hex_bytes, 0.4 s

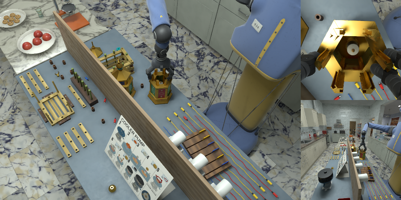R 59 1199 984, 0 100 7, 100 -1 7, 96, tips 0 -63 177, 15 65 178, -15 46 178. Base. Camera 2202, 0 83 56, 100 0 0

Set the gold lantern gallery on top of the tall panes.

7F380488F80080080076E800800800800800800800800800800800800
